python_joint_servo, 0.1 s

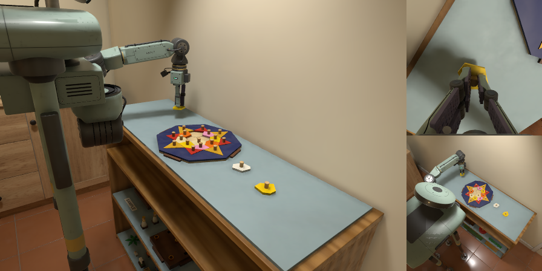R joints -85 107 80 93 -107 -99 37, 646 304 85, 0 1 -100, -75 -66 -1, 11. Torso joints 598. Base. Camera 71 -745 457, 52 75 -41, 84 -55 5
arm.servo_j([-1.479, 1.859, 1.392, 1.629, -1.863, -1.726, 0.652])
arm.gripper.move(0.011)
torso.move(0.598)
base.move(0.000, 0.000, 0.000)

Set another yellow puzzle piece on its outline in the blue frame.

arm.servo_j([-1.502, 1.884, 1.364, 1.796, -1.924, -1.695, 0.353])
arm.gripper.move(0.000)
